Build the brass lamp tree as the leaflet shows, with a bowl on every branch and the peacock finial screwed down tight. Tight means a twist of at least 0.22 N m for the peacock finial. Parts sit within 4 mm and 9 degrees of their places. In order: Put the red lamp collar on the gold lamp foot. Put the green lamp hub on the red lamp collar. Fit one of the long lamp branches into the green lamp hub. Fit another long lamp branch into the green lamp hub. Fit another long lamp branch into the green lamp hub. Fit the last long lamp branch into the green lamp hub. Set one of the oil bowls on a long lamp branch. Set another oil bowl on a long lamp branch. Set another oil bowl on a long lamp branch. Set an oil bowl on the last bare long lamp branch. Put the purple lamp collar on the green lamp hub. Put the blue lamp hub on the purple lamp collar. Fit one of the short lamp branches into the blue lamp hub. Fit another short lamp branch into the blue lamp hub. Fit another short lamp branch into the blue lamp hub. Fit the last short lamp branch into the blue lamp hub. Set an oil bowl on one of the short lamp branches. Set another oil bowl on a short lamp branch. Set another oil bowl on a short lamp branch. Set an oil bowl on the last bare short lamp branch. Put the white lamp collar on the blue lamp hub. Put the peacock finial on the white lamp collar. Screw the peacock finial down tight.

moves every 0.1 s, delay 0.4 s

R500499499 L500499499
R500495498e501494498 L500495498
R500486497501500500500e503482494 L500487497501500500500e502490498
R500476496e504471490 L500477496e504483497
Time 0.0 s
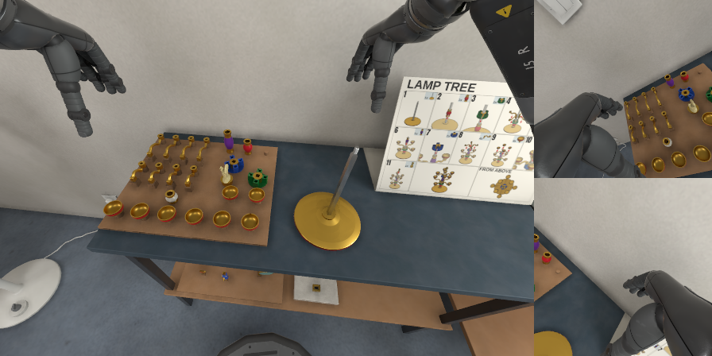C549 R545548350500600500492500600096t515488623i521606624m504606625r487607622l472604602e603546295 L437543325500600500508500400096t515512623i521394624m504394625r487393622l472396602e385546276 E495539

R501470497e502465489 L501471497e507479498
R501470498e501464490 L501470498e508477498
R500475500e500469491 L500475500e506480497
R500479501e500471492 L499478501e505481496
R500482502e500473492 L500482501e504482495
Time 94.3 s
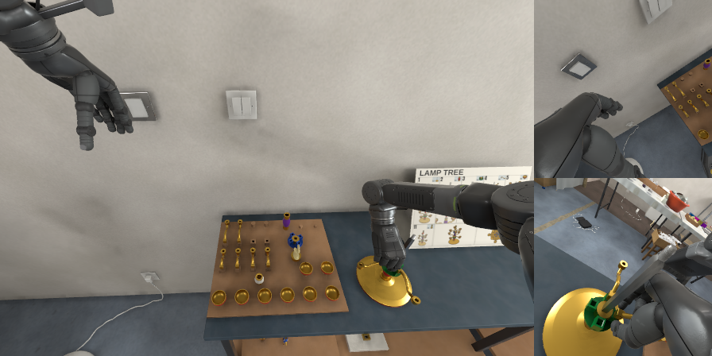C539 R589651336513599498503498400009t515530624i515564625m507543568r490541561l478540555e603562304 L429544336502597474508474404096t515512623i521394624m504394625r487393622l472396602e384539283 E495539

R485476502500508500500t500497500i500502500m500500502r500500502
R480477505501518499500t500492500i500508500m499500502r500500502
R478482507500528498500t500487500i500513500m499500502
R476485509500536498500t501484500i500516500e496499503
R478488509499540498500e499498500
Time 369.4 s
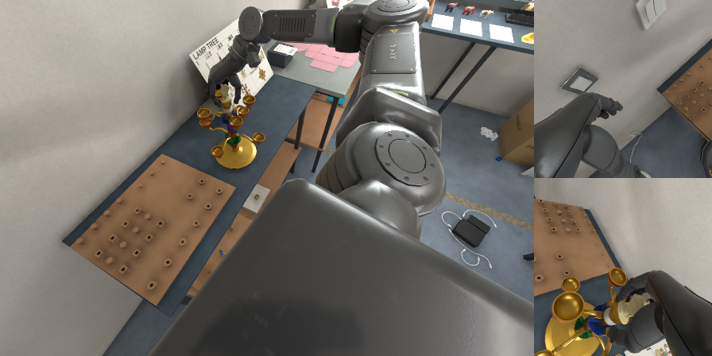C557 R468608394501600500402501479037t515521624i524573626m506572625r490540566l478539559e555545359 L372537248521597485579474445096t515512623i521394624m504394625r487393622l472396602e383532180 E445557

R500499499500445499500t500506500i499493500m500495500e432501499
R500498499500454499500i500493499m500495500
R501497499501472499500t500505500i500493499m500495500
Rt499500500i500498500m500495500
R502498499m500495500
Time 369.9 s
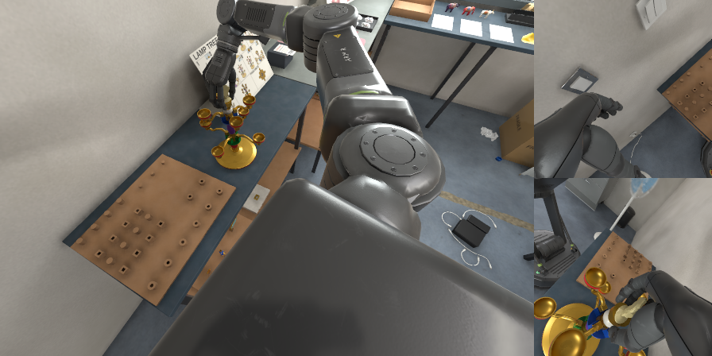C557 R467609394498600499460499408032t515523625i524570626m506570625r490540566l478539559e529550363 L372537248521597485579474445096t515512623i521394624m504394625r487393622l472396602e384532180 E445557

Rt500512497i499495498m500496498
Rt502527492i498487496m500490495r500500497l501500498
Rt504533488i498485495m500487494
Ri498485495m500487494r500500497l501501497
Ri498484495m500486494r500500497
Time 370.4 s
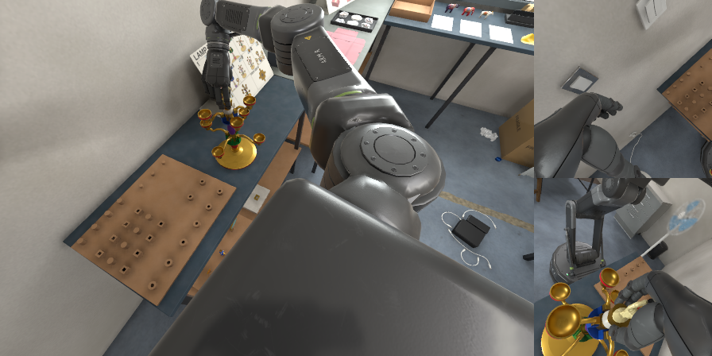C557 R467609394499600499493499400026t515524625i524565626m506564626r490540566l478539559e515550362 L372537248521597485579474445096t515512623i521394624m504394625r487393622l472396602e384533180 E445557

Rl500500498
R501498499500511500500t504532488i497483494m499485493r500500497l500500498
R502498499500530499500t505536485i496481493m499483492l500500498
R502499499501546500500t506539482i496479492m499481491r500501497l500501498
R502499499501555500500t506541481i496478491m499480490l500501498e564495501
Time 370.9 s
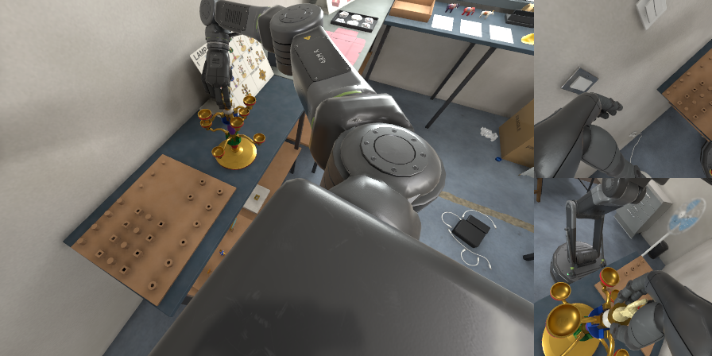C557 R467609394499600499493499400022t515527624i525564625m507564625r490540562l479540556e514550362 L372538248521597485579474445096t515512623i521394624m504394625r487393622l472396602e384533180 E445557

R502499498500558501500r500501498l500501498
R502499498500560501500r500501498l500501498
R502499498500557500500
R502499498500552500500t509541481i496479492r499501499
R502499498500548500500
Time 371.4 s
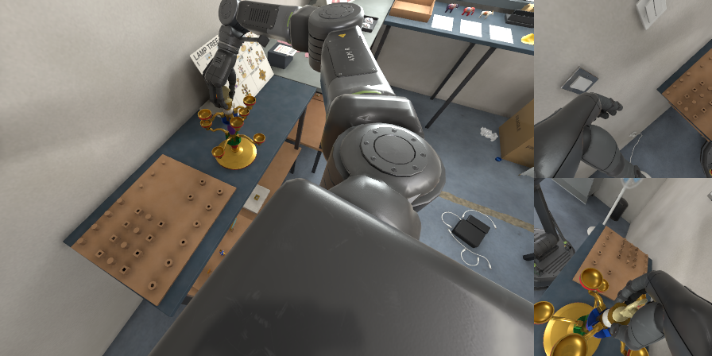C557 R467609394500600500436500424022t514527624i525564625m508565625r490541558l478541553e532549363 L372537248521597485579474445096t515512623i521394624m504394625r487393622l472396602e384533180 E445557

R502499498501544500500
R502499498501541500500
R502499497500539500500
R501499497500539500500t509540481m497478489r500501500
R501499497500539500500
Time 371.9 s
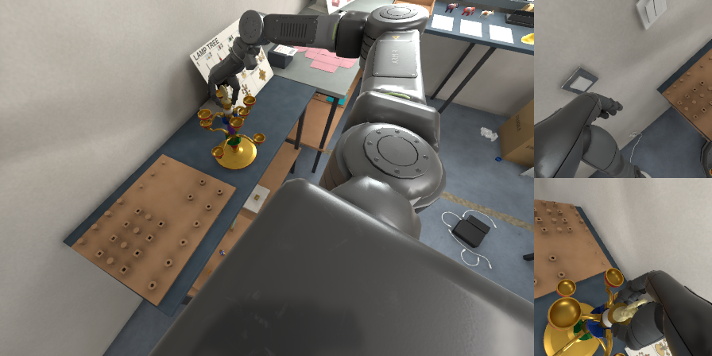C557 R467609394500600500400500503022t514528624i525564625m508565625r490542556l478542551e556548358 L372538248521597485579474445096t515512623i521394624m504394625r487393622l472396602e384533180 E445557

R501499497500540500500e492496503 Le500500501
R500499498500544500500
R500499498501549499500i495477491m498479490
R500499498500553499500
R500499498500557499500e454496513
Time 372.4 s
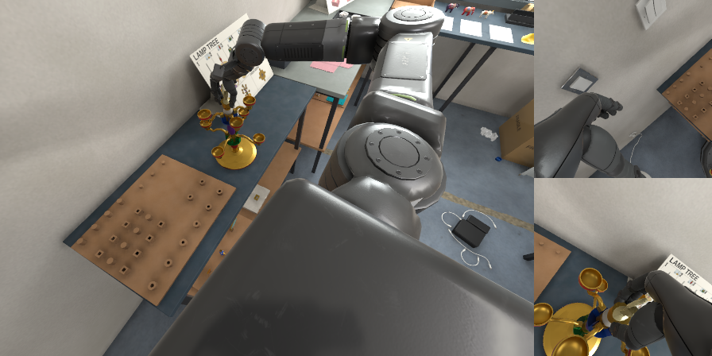C557 R467609394500600500423500564022t516528624i525565626m507565625r490543556l478542551e562548356 L372538248521597485579474445096t515512623i521394624m504394625r487393622l472396602e383533180 E445557

R500498498500559499500i499475490m503484492
R500498498500560499500e443495510 Le500501500
R499498498500559499500t501540481
R498498499500560499500
R498498500500560500500i493478491m498482491e449506500
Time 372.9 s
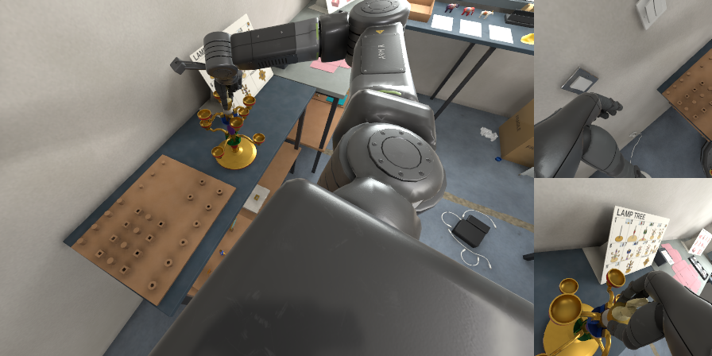C557 R467610394499600500499500600021t521528624i521566626m502561624r490543556l478542551e549546361 L372538248521597485579474445096t515512623i521394624m504394625r487393622l472396602e383533180 E445557

R499499500500559500500e454500498
R500499500500556500500e458492495 Le500501500
R501498499500551500500e462487493
R501498499500536500500
R501498500500517500500e488496497
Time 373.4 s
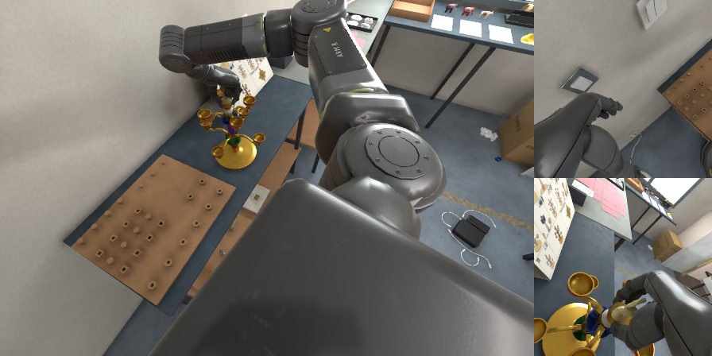C557 R467609394500600500584500554021t515528624i526564625m506564625r490543556l478542551e524546363 L372537248521597485579474445096t515512623i521394624m504394625r487393622l472396602e384533180 E445557

Rt507539482
Rt506532487i496481493m500485493r500501499
Rt506534486
Rt504524492i497487496m500489496
Rt500506499i499497499m500497499r500499500
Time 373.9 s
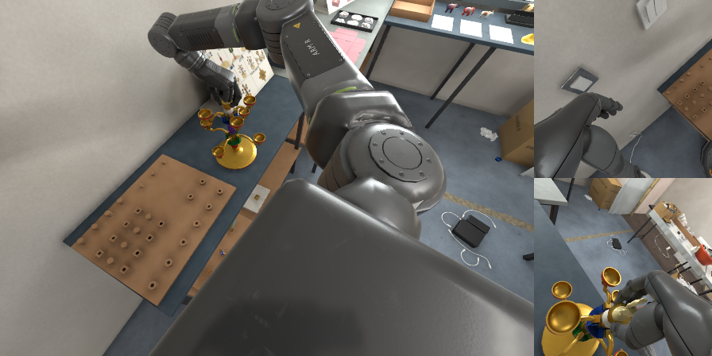C557 R467609393501600500600499497021t515528624i525564625m506564625r490543556l478542551e509543361 L372538248521597485579474445096t515512623i521394624m504394625r487393622l472396602e384533180 E445557

Rt499500500i500501500m499501500
Rt500499500i500501500m500501500
Ri500502500m500502500
Rt500499500i500502500m500502500
Rt500495500i500506500m500507500r500499502l500499501
Rt500495499i499505500m500507500r500499504l501497503
Rt500497500m501504500r500497505l500499504
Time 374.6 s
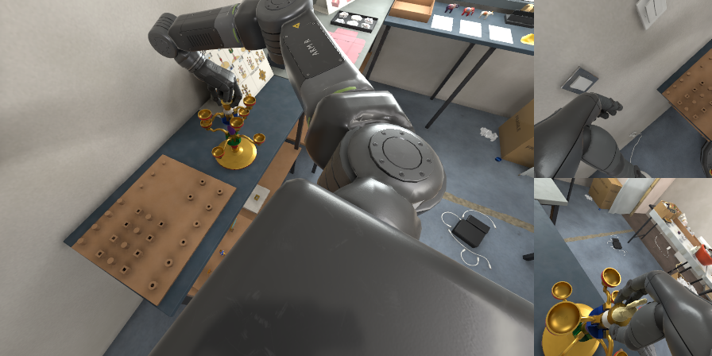C557 R467609394501600500600499497027t515524625i525566626m506566625r490543556l478542551e509543361 L372538248521597485579474445096t515512623i521394624m504394625r487393622l472396602e384533180 E445557

Rt501500500i499501500r500499506l500499503
Rt500501500l500500502
Rr500501503l500501503
R500499499500495500500t500501500r500500502l500501503
R501499499500478500500r500500502l501500502
R501498499500460500500e523489503
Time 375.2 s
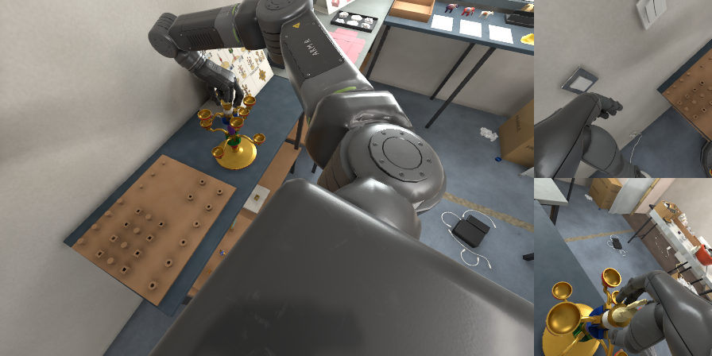C557 R467609394501600500600499497038t515520624i524572626m506573625r490540561l478540555e509543361 L372538248521597485579474445096t515512623i521394624m504394625r487393622l472396602e384533180 E445557

R502498498500448501500r500500501l501499501
R501499498500443500500
R501499498500442500500e542492502
R500499499500442500500l500500501
R501499499500441500500
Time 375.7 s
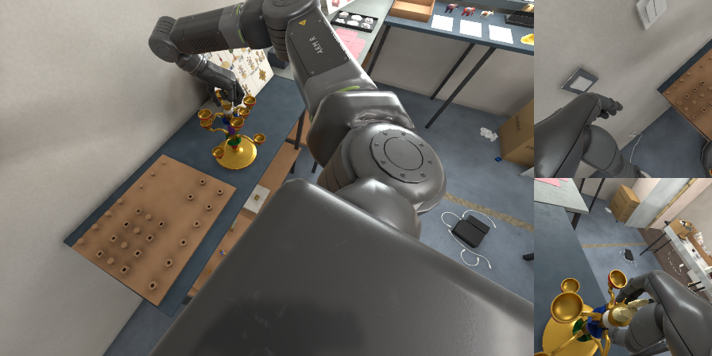C557 R467609394501600500597499524036t515521624i524572626m507573625r490540565l479540558e513541362 L372538248521597485579474445096t515512623i521394624m504394625r487393622l472396602e384533180 E445557

R501499499500442500500e554506495
R501499499500441500500
R501499499500443501500
R502499499500446501500
R502499499500450501500
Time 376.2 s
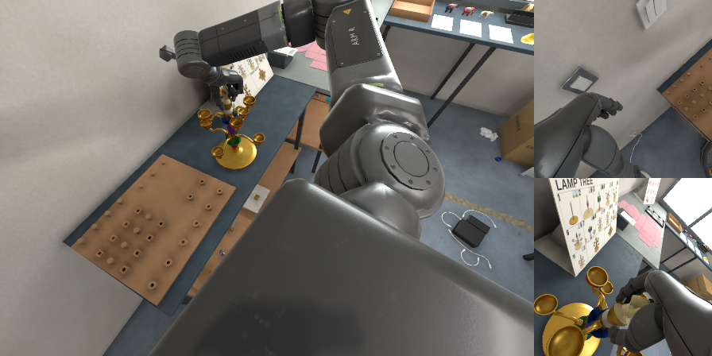C557 R467609394501600500534500594036t515521624i524572626m507573625r490540566l479539560e534538363 L372537248521597485579474445096t515512623i521394624m504394625r487393622l472396602e384533180 E445557

R501499500500455501500
R501499500499459501500
R500498501499462500500
R501498501500463500500
R500498500500464501500
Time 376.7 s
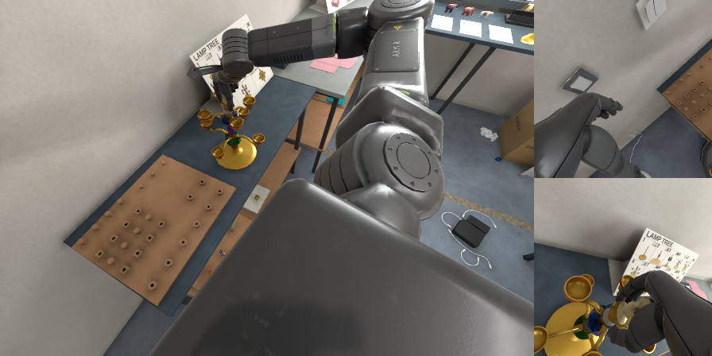C557 R467610393501600500443500582036t515521624i524572626m507573625r490540566l479539560e557544358 L372538248521597485579474445096t515512623i521394624m504394625r487393622l472396602e383533180 E445557

R501499500500464501500
R500499500500461500500e484503508
R500498499500456500500e476508509 Le500500501
R499498499500451501500
R500498499500447501500
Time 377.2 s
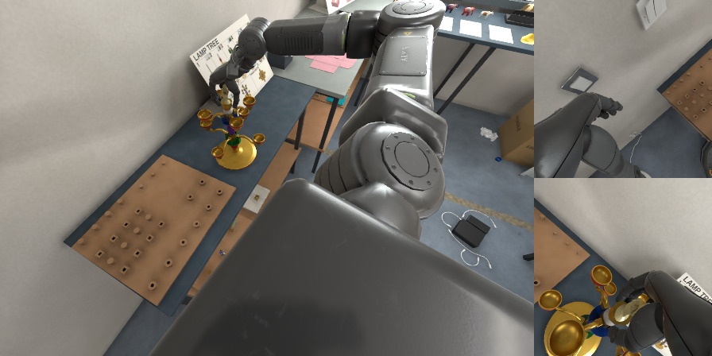C557 R468610394500600500405500530036t515521624i524572626m507573625r490540566l479539560e560545356 L372538248521597485579474445096t515512623i521394624m504394625r487393622l472396602e383533180 E445557

R499498499500443500500
R499499498500441500500
R499499498500442500500t500503500i500496500m500497500
R500499498500445499500t500505500i500494500m500495500
R501498498501453499500t500505500i500494500m500495500
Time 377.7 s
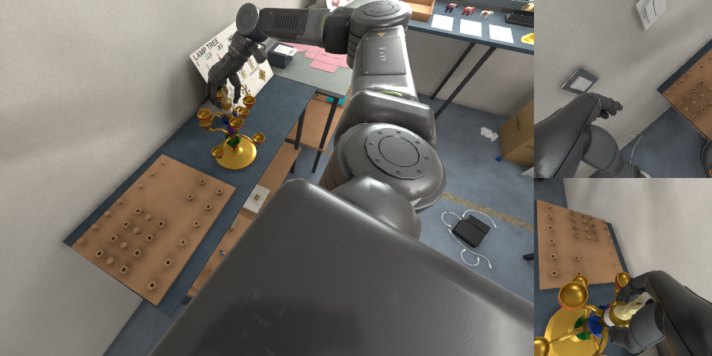C557 R468609394500600500410500456036t515521624i524572626m507573625r490540566l479539560e547548361 L372537248521597485579474445096t515512623i521394624m504394625r487393622l472396602e383533180 E445557

R501498499501470499500t500504500i500494500m500495500
R501498499501487499500t499500500i500494500m500495500
R501498499i499498500m500495500
Rt500516496i498492497m499494497r500500499l500500499
Rt502533488i497485494m499488494r500500497l500500497
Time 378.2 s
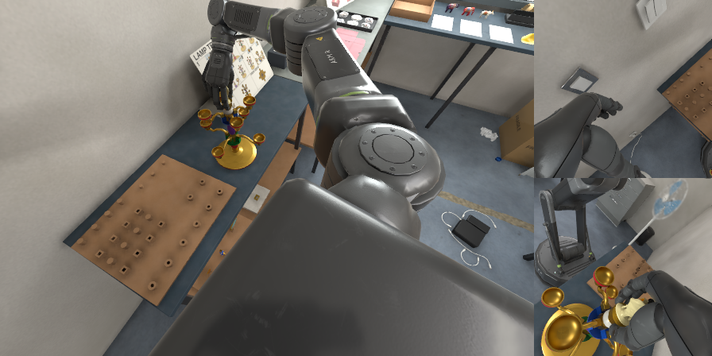C557 R467609394499600499482499402028t516525625i524567626m507568625r490540566l479539560e518551362 L372538248521597485579474445096t515512623i521394624m504394625r487393622l472396602e384533180 E445557

Rt503535487i498483494m499486493l501500497
Rt502530489i498485495m500487494r500500497
Ri498484494r500500497l501501498
Rt502530488m500486494l500500498
R501498499500510500500t502532488i497483494r500500497l500500498e509496501
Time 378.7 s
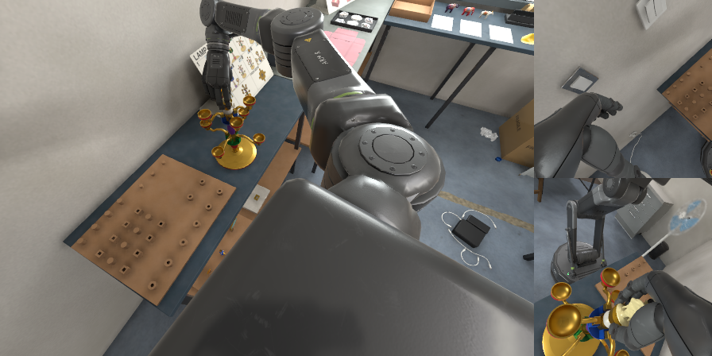C557 R467609394499600500493499400023t516527624i524564625m506565625r490540565l478540558e514551362 L372537248521597485579474445096t515512623i521394624m504394625r487393622l472396602e384533180 E445557

R501498499500528500500t502532487m499485493l500500498
R501498499501545500500t503533487r500501497l500501498
R501498499501555500500t504535485i496482493m499483492l500501498
R501498499500559500500t505538482i496480492m499481491r500501498l500501498e568495495
R501499499500560501500t506539482i496479492
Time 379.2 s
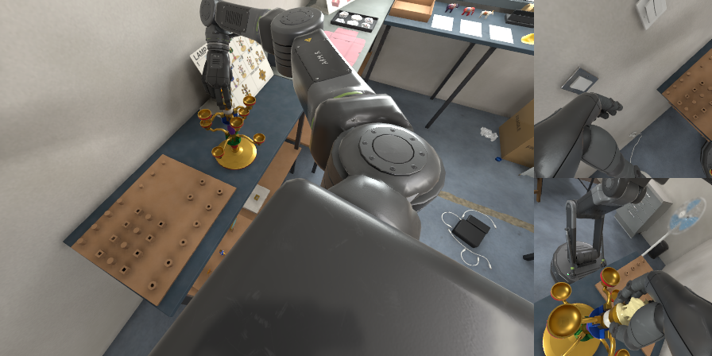C557 R468609394500600499489499401022t516527624i525563625m507565625r490540561l479540555e515551362 L372538248521597485579474445096t515512623i521394624m504394625r487393622l472396602e384533180 E445557

R501498499501558501500m499480491r499501499l500501499
R501498499501553500500r499501499
R501499500501548500500
R501499500501544500500
R502499499501541500500
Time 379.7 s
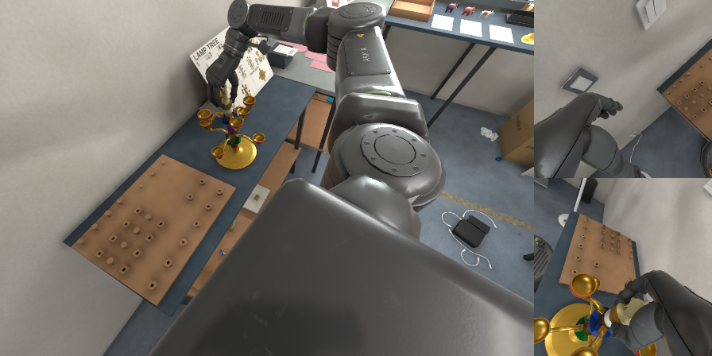C557 R467610394501600499417500445022t515528624i524564625m507566625r490541557l478541552e543549362 L372537248521597485579474445096t515512623i521394624m504394625r487393622l472396602e383533180 E445557

R502499499501539500500
R502499499501539500500
R502499499500539499500
R502499499500540499500e493497504
R502499499500544499500
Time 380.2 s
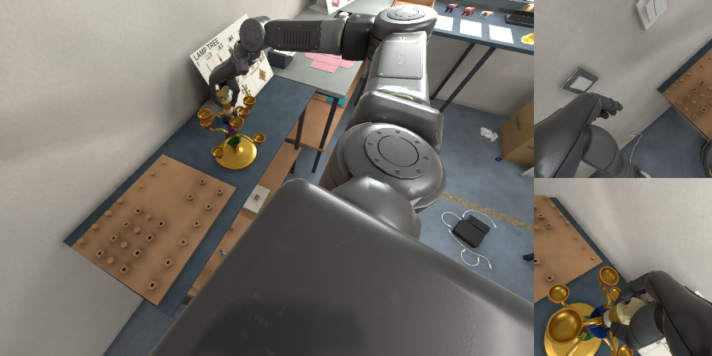C557 R467610394500600500402500522022t515528624i523564626m508566625r490542556l478542551e560548357 L372538248521597485579474445096t515512623i521394624m504394625r487393622l472396602e383533180 E445557

R502498499501549499500
R502498499501553499500e465495513 Le500500501
R502498499500557499500
R502498499500559499500
R502498499500560499500e444498510 Le500500501
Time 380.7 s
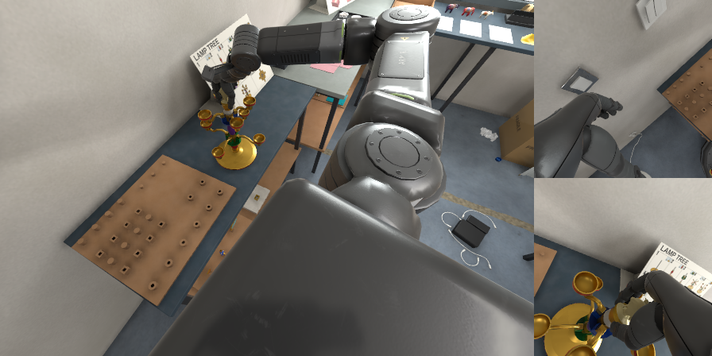C557 R467610393499600499437500578022t515528624i523564626m508566625r490542556l478542551e560548357 L372538248521597485579474445096t515512623i521394624m504394625r487393622l472396602e384533180 E445557

R502498499500560499500
R502498499499559499500
R502498499499559499500e451505500
R502498498499558499500e453500498
R502499498500556499500e457493496
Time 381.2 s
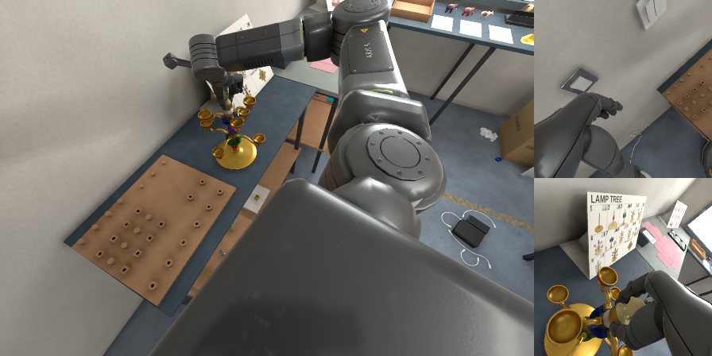C557 R467610394499600500527500596022t517528624i523564626m508566625r490542556l478542551e539546362 L372538248521597485579474445096t515512623i521394624m504394625r487393622l472396602e384533180 E445557

R502499498500551500500e462488494 Le500500500
R502498498500537500500e472490495
R501498498500518501500
R501498498500505501500
hold
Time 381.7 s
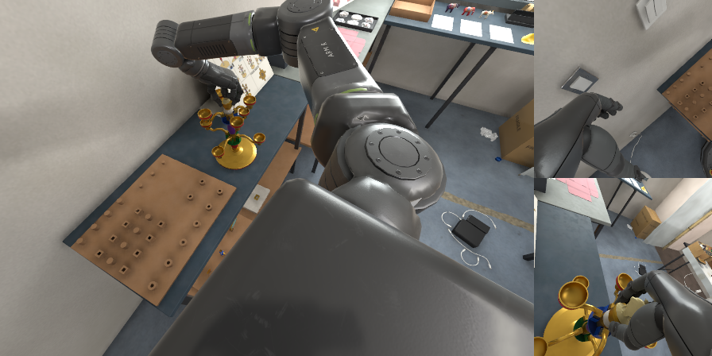C557 R468609393501600500595499530022t517528624i523564626m508565625r490542556l478542551e516545362 L372537248521597485579474445096t515512623i521394624m504394625r487393622l472396602e384533180 E445557

hold
R501498498t502529489i499485495m498486494r500501500
Rt500509498i500495499m499496499r500501500e500496499
Rt500499500i499501500m500501500r500499500
Rt500499500i499502500r500499500
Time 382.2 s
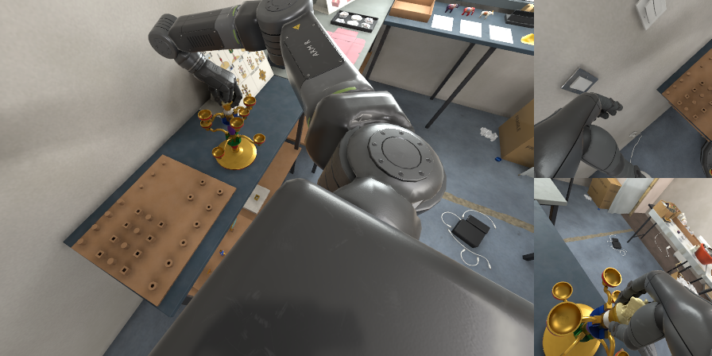C557 R467610393501600500600499496022t517528624i523564626m508565625r490542556l478542551e509544361 L372538248521597485579474445096t515512623i521394624m504394625r487393622l472396602e384533179 E445557

Rt500499500i499502500m501502500
Rt499499500i499502500m501503500
Rt499496500i500506500m500506500r500500502l500499501
Rt497496499r500500504l501498503
Rm499503500r500499503l501498506
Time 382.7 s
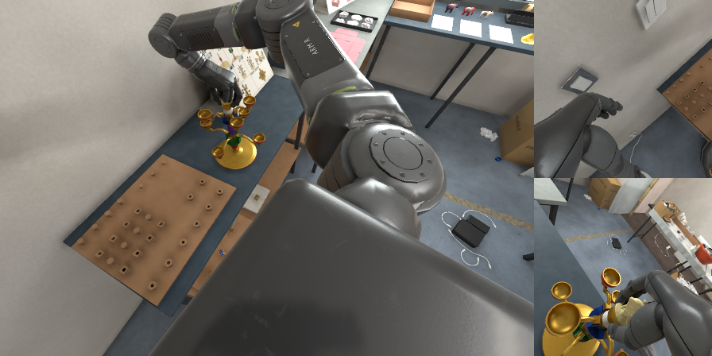C557 R467610393501600500600499496027t518524625i524566626m507566625r490542556l478542551e509542361 L372538248521597485579474445096t515512623i521394624m504394625r487393622l472396602e384533180 E445557

Rt498500500m499501500r500499506l500500504
Rm499500500l500500502
Rr500500504l500500502e497496499
R501499499500496500500r500500502
R500498499500480500500r500500502
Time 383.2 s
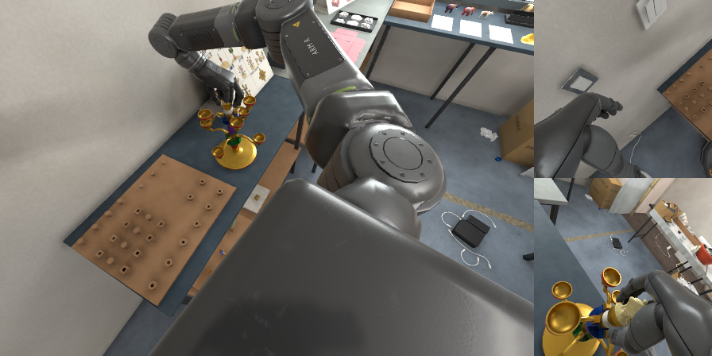C557 R467610394500600500600500497037t516520624i523572626m507572625r490541560l479540556e509542361 L372538248521597485579474445096t515512623i521394624m504394625r487393622l472396602e384533180 E445557

R501499499500462500500r500500501l500500501e519490503
R501498499500449500500
R502499499500444500500
R501499499500442500500l501499501
R500499499500441500500
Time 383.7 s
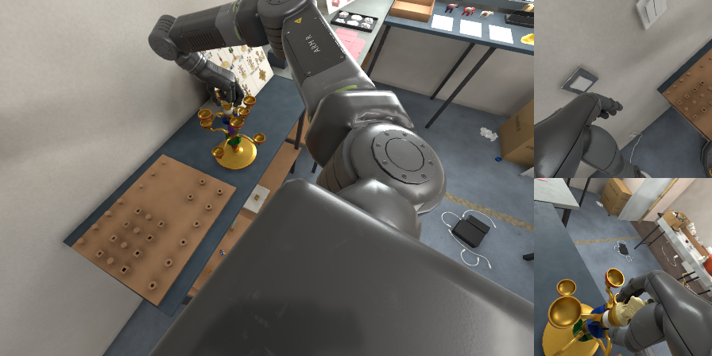C557 R467610394501600500599499514037t515521624i523572626m507572625r490540566l478540558e510541361 L372538248521597485579474445096t515512623i521394624m504394625r487393622l472396602e384533180 E445557

R500499499500441500500
R501499498500442501500
R501499498500441501500
R501499499500442501500
R501498500500445500500
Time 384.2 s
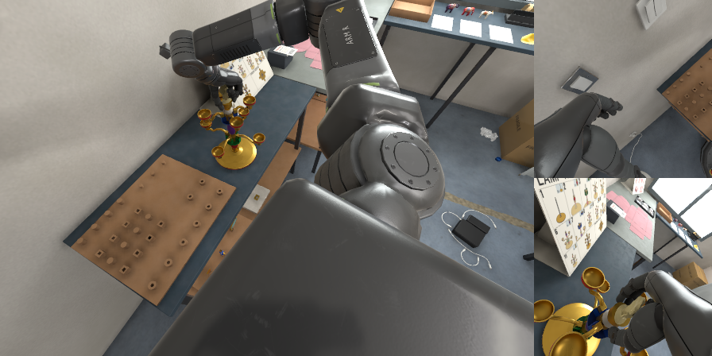C557 R467609394501600500545500589037t515521624i523572626m507572625r490540566l479539560e528537363 L372537248521597485579474445096t515512623i521394624m504394625r487393622l472396602e384533180 E445557

R501499500500449500500
R501499500500455501500
R501499500499460501500
R501498501499463501500e507500496
R501498501500464501500
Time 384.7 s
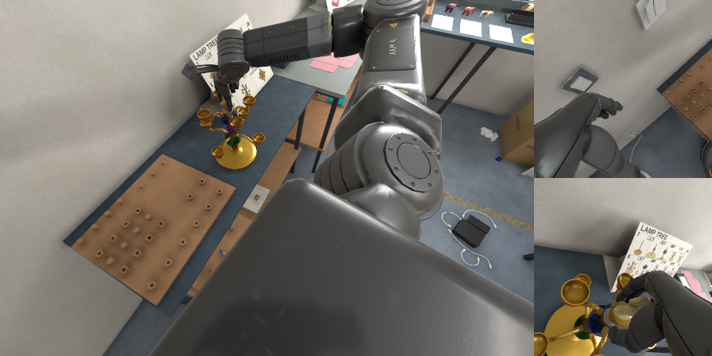C557 R467609393501600500451500587037t515521624i523572626m507572625r490540566l479539560e554543359 L372537248521597485579474445096t515512623i521394624m504394625r487393622l472396602e383533180 E445557

R501498500500464501500
R501499500500463500500
R500499500500461500500e485506506 Le500501500
R499498499500457500500
R500499498500452501500e469512511 Le500500501
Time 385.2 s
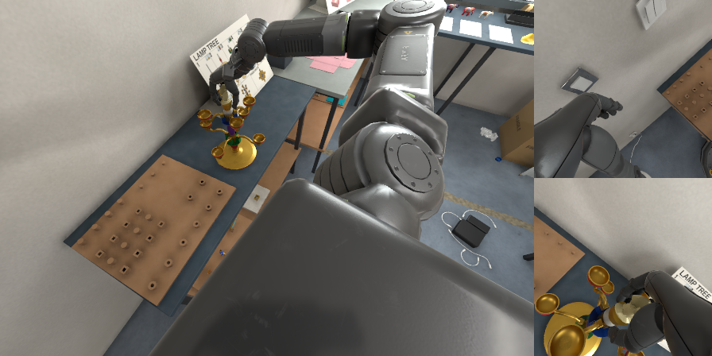C557 R467610394500600500407500537037t515521624i523572626m507572625r490540566l479539560e561545356 L372538248521597485579474445096t515512623i521394624m504394625r487393622l472396602e383533180 E445557

R499497499500447501500
R500499499500444500500
R499498499500441500500
R499499498500441500500t500502500i500496499m500498500
R499499498500444500500t500505500i500493499m500495500e432503500
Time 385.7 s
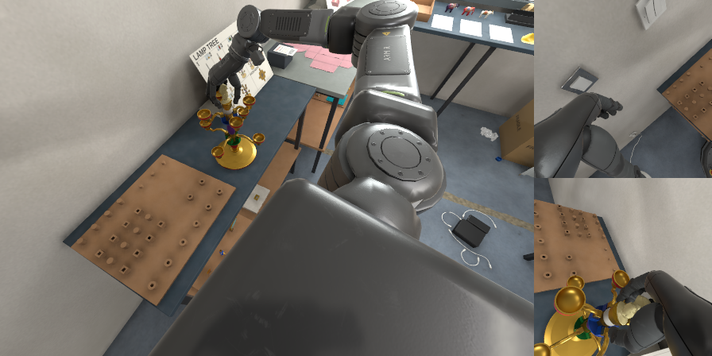C557 R467609394500600500406500466037t515521624i523572626m507572625r490540566l479539560e552547360 L372537248521597485579474445096t515512623i521394624m504394625r487393622l472396602e383533180 E445557

R500498498501451499500t500505500i500494500m500495500
R501497499501469499500t500505500i500496500m500495500
R501497499501486498500t499500500i500501500m500495500
Rt499500500m500495500
Rt499508498i500496499m500497499
